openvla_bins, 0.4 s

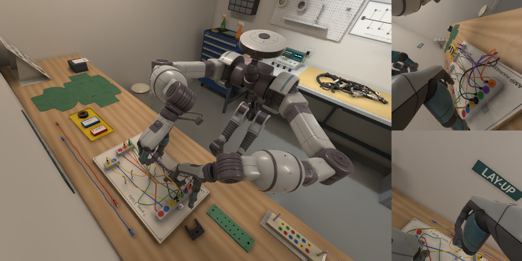R -158 110 637, -21 79 58, -66 32 -68, 0, tips 23 50 134, 28 64 136, 9 56 78. L -69 238 697, -47 83 31, 72 56 -41, 86, tips 22 14 152, 22 -130 153, 9 -54 93. Base. Camera 777, 11 -73 -67

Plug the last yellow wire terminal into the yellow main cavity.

128 128 128 128 128 128 1 128 128 128 128 128 128 128 128 128 128 128 128 128 128 128 184 128 128 128 128 128 128 128 128 128 128 128 128
